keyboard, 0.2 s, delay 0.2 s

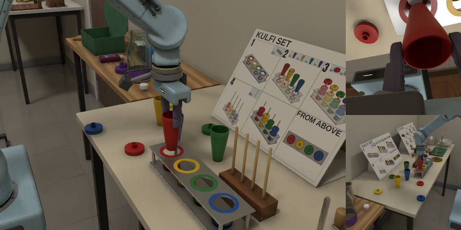R -11 354 733, 1 100 0, 45 0 -90, 45. Camera 496, 0 44 90, 100 -1 0

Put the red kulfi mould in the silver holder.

> f19 x4
